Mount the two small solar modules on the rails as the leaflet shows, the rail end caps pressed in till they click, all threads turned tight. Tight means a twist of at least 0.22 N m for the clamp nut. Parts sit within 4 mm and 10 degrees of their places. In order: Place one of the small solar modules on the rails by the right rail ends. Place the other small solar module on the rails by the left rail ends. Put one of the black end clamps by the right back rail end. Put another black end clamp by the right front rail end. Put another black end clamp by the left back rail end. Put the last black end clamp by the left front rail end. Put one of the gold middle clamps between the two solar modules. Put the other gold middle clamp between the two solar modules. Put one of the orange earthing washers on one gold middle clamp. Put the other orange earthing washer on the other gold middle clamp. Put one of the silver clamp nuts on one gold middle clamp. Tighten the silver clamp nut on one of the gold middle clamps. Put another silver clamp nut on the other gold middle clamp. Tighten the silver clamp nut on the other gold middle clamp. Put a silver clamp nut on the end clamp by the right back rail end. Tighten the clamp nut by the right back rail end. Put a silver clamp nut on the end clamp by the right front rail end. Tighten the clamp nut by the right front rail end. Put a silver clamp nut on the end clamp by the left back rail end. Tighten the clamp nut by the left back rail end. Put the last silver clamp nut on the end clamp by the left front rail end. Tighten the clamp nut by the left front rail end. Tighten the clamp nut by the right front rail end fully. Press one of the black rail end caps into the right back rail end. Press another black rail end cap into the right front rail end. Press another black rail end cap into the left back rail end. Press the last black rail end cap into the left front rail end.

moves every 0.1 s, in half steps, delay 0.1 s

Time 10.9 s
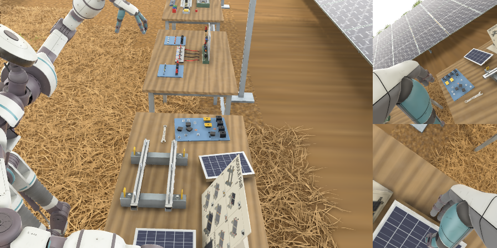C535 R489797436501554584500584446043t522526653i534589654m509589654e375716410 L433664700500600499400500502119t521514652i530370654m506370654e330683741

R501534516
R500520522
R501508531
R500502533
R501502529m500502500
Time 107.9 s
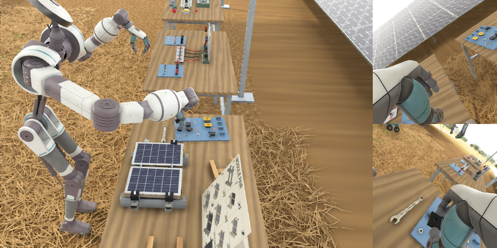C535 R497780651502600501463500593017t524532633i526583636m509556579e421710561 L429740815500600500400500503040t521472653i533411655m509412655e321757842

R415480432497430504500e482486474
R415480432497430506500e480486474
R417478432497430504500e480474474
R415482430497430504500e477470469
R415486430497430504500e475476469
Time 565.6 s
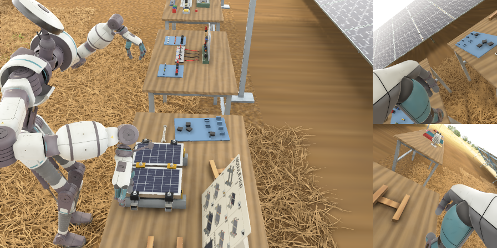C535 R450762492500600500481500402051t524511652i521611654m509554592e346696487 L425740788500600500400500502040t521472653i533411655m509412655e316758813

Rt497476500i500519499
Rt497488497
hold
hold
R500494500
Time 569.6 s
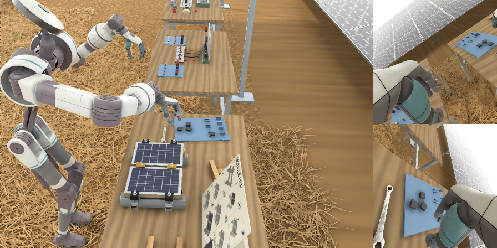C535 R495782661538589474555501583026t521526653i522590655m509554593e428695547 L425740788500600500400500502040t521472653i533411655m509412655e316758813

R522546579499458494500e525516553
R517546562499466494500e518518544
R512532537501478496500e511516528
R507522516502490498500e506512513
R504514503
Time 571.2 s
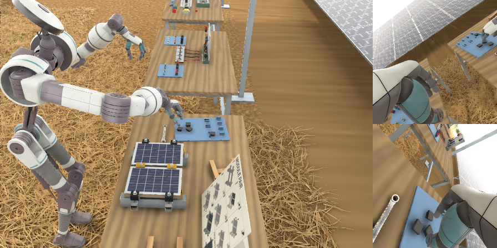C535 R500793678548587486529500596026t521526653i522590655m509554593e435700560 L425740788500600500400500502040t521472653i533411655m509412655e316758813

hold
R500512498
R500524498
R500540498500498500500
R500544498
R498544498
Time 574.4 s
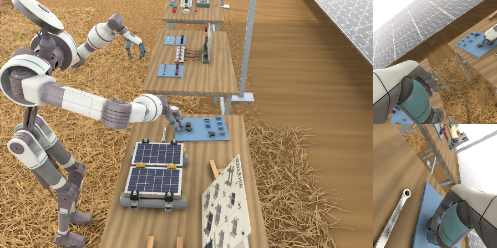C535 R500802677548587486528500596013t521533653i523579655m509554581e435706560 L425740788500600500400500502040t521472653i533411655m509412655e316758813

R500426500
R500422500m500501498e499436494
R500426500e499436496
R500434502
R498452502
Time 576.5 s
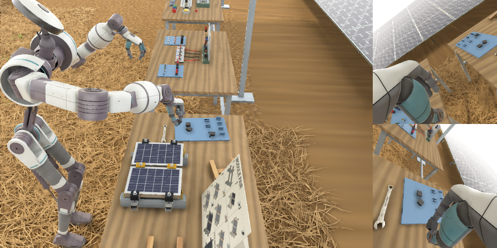C535 R499770637516598490553500585014t521533653i523579655m509556578e416679530 L425740788500600500400500502040t521472653i533411655m509412655e316758813

R504480387516522523500e441514430
R501492384516520523500e441522434
R503492383516520521500e440524438
R501496382517522519500e439528442
R499504382517522519500e441530447
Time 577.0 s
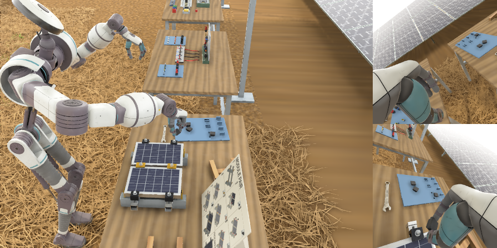C535 R498767607496600505568499573014t521533653i523579655m509556578e400685513 L425740788500600500400500502040t521472653i533411655m509412655e316758813

R501498384519522520500e443528453
R499502384519520520500e445530457
R499502382521520518500e446530462
R499502382521522516500e449526466
R499504382521522516500e454524471
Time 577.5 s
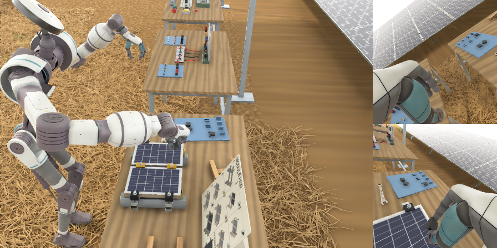C535 R497767577483595525581499558014t521533653i523579655m509556578e385692502 L425740788500600500400500502040t521472653i533411655m509412655e316758813

R499502382522522514500e458524474
R499502382522522514500e463524479
R497502382522520512500e465522481
R497502384522520512500e470520486
R495508383524522512500e476522488
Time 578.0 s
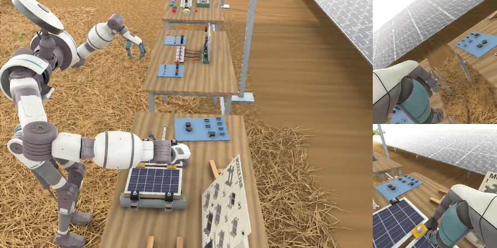C535 R497767550479587545590499543014t521533653i523579655m509556578e377697497 L425740788500600500400500502040t521472653i533411655m509412655e316758813

R497502384525522511500e479520492
R495506381525522509500e487530494
R497500384525520507500e488540498
R492514385525520509500e491554503
R496518389525522507500e501560506
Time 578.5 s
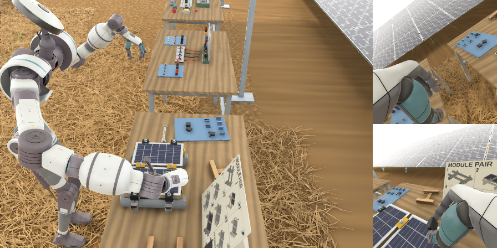C535 R496767520484572567597499525014t521533653i523579655m509556578e372705495 L425740788500600500400500502040t521472653i533411655m509412655e316758813

R496534398526522505500e508566514
R496558412526522505500e519578520
R495578426526520505500e525586531
R497590440524518502500e533590541
R498588465518516499500e529582540
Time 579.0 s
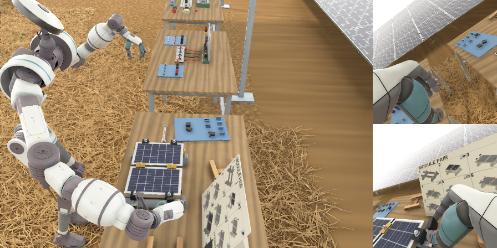C535 R495778497496554584600500505014t521533653i523579655m509556578e375723499 L425740788500600500400500502040t521472653i533411655m509412655e316758813

R498578487513512498500e520568536
R498562510507506497500e506552523
R498552522e495542515
R500534520498502498500e487530504
R502520513t503517495i502484495e489518504
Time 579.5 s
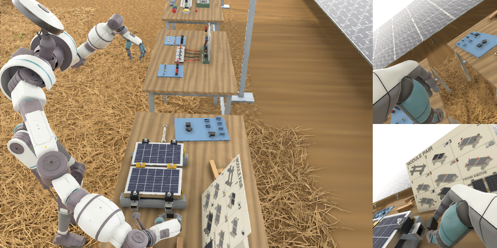C535 R494796497503547588600497498014t521533653i523579655m509556578e378741507 L425740788500600500400500502040t521472653i533411655m509412655e316758813

R501510506e496508501
hold
hold
hold
R495498505498500502500
R490496510497502504500
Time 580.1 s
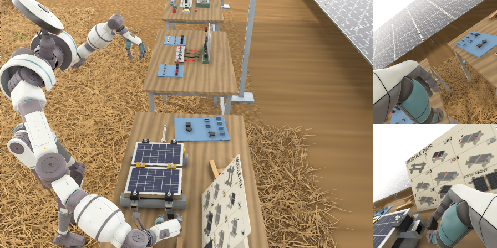C535 R494797497504548588600497497014t522533653i523579655m509556578e376742507 L425740788500600500400500502040t521472653i533411655m509412655e316758813

R486492512495502503500e454500475
R488492512495502503500e459500480
R492496509e476500488
hold
hold
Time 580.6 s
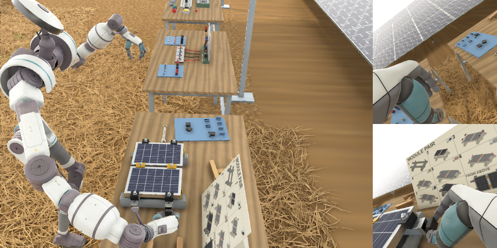C535 R492796500504551586600500496014t522533653i523579655m509556578e368741503 L425740788500600500400500502040t521472653i533411655m509412655e316758813

hold
R500500500502500500500
R498500500506500499500e504514509
R500502502509500497500e506520511
R499504506510500500500
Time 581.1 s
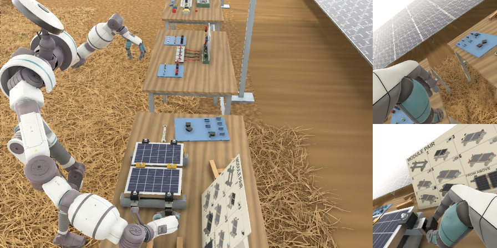C535 R492796500504548588600499496014t522533653i523579655m509556578e369744504 L425740788500600500400500502040t521472653i533411655m509412655e316758813

R500502510508500499500
R499500514
R499500514
R500500512
hold
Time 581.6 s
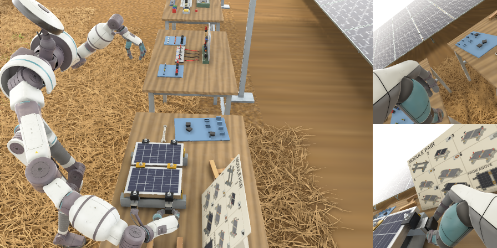C535 R492796503504544590600499496014t522533653i523579655m509556578e367745504 L425740788500600500400500502040t521472653i533411655m509412655e316758813

hold
hold
R501500506t503527492i505473491m500500501e495508503
R500500512t504539485i507463483e491512503
R499500516t504540485i507462483e489512502
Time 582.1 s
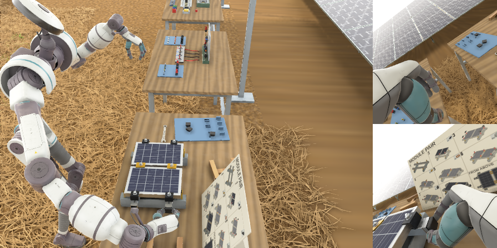C535 R492796504504544590600499496013t522533653i524579655m509556578e367746504 L425740788500600500400500502040t521472653i533411655m509412655e316758813

R500500520t505540484i506461482e489512502
R502502523
R501502527i507461482
R501502527
hold
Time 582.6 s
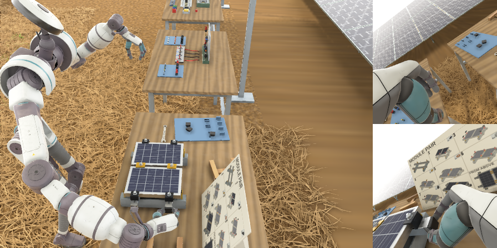C535 R491796505505545589600499495012t520535652i524579655m509556579e365747504 L425739787500600500400500502040t521472653i533411655m509412655e316758813

hold
R501502518
R502502511
R501502504
R502502498
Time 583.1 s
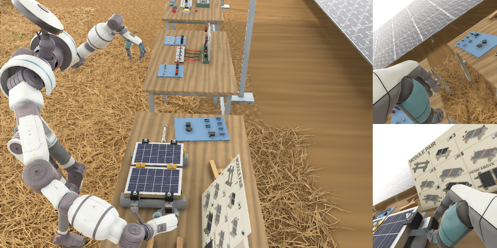C535 R492796504505544590600499495012t520535652i523578655m509556579e366747505 L425740788500600500400500502040t521472653i533411655m509412655e316758813

R503502496
R501502496
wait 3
Rt501521494i503479493
Rt499500500i500499500
Rt500499500i500501500
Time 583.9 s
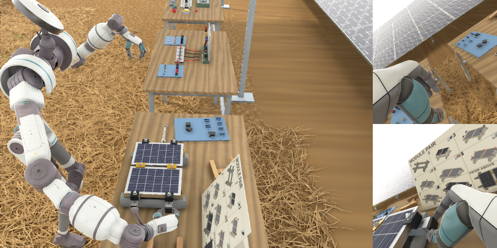C535 R492796504504544590600499496013t521534653i524578655m509556579e367748505 L425740788500600500400500502040t521472653i533411655m509412655e316758813

R501502496
Rt500500499
Ri500500499
Rt500496500i500504500m500500501
Rt500494500i499509499m500499506
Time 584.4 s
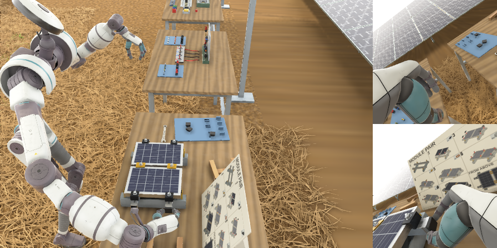C535 R492796503504544590600499496017t522531652i524581655m509556579e367748505 L425740788500600500400500502040t521472653i533411655m509412655e316758813

Rt500495501m500500507
Rt500499501i499504500m500500507
Ri499500501m499500507
R500500502m499499506
hold
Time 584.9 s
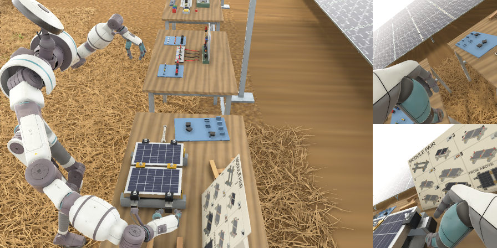C535 R492796503504544590600499496025t521527654i522589655m508555590e367748505 L425740788500600500400500502040t521472653i533411655m509412655e316758813

R500500502m500500502
R500500498
R499500492
R501496484
R501488474
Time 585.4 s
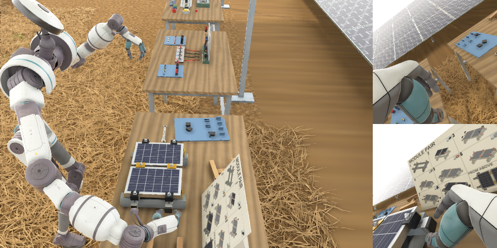C535 R492796502504544590600499496024t521527654i522589655m508554592e368747506 L425740788500600500400500502040t521472653i533411655m509412655e316758813

R502470478498498502500t500499500i500502500
R505448493492492501500
R511426516486486501500
R517412540480482500500e502448478
R522408559474478499500e506446479
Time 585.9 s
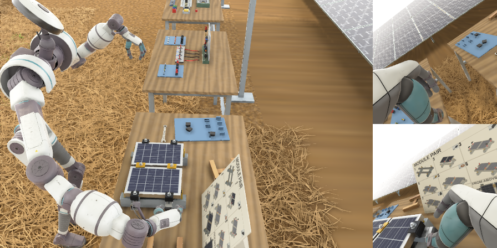C535 R493784502498550586600500503026t521526654i522590655m508554593e370742504 L425740788500600500400500502040t521472653i533411655m509412655e316758813

R526414572472476497500e517452487
R531436585472474497500
R536456596472474495500
R538478604473474493500
R539490609473476491500
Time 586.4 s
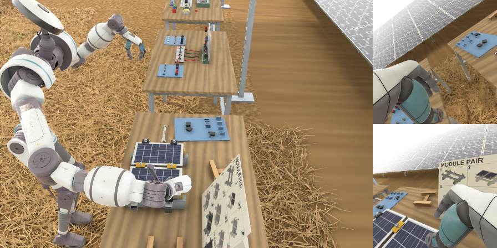C535 R500768522482570569597500525026t521526654i522591655m508554593e375732502 L425740788500600500400500502040t521472653i533411655m509412655e316757813

R539494611473476491500e544494524
R538496615475476489500e548492527
R538496615476476488500
R537500612476474488500
R537502612476474486500
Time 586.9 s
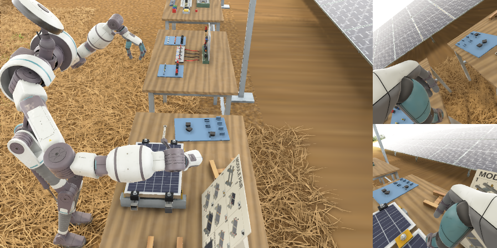C535 R511767553476587543587500548026t521526654i522591655m508554593e391731511 L425740788500600500400500502040t521472653i533411655m509412655e316757813

R537506612477476484500
R535514612477476484500e549500541
R535516610479476482500e551498544
R533518610479476482500e550502548
R533520612479476480500e550506552
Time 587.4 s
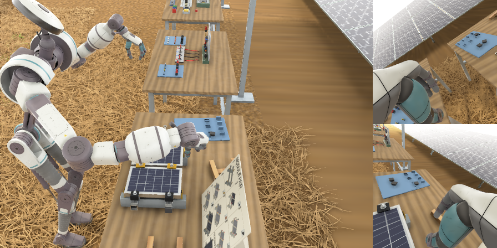C535 R521771581483597519574500567026t521526654i522591655m508554593e405731523 L425740788500600500400500502040t521472653i533411655m509412655e316757813

R533522612479474480500e547506553
R533520610482474478500e547506557
R533522610484476479500e542508558
R533520610484476477500e540508560
R531522607484476475500e538510560
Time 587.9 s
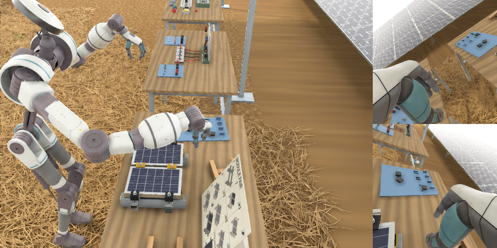C535 R530777609499600501557500582026t521526654i522591655m508554593e417733539 L425740788500600500400500502040t521472653i533411655m509412655e316757813

R531522607486476475500e536510561
R531522607488476476500e535510563
R529524607489474474500e533510565
R529524607489474474500
R531522607490476474500
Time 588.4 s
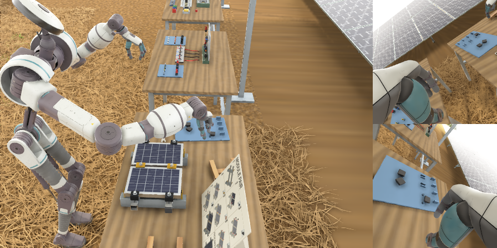C535 R539783637523597492537500593026t521526654i522591655m508554593e426735556 L425740788500600500400500502040t521472653i533411655m509412655e316757813

R529526607491476472500
R530524605493476470500
R527526596494476475500
R524530582496480479500e514510559
R518528558497486483500
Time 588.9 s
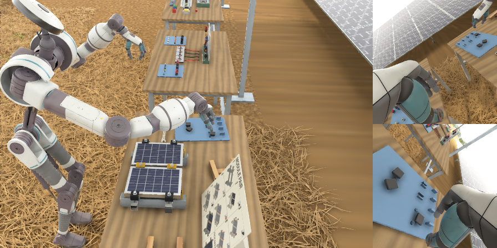C535 R548789663545589493516500599026t521526654i522591655m508554593e432739575 L425740788500600500400500502040t521472653i533411655m509412655e316757813

R511522530498492489500
R503516509
hold
hold
R500500500
